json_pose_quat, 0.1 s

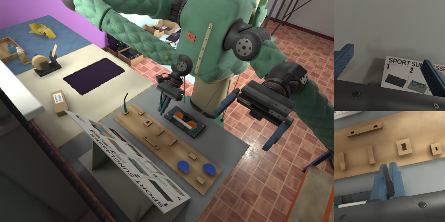R 534 152 85, 57 7 -82, 8 -100 -3, 3. L 625 497 393, 100 2 -9, 2 -100 0, 110. Camera 922 554 719, -48 -45 -75, -73 69 5
{"right": {"position": [0.534, 0.152, 0.085], "rotation": [0.025, -0.953, -0.035, -0.300], "gripper": 0.003}, "left": {"position": [0.625, 0.497, 0.393], "rotation": [0.009, -0.737, -0.007, -0.676], "gripper": 0.110}}

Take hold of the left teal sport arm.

{"right": {"position": [0.511, 0.202, 0.085], "rotation": [0.028, -0.953, -0.033, -0.298], "gripper": 0.000}, "left": {"position": [0.625, 0.496, 0.394], "rotation": [0.009, -0.736, -0.006, -0.676]}}
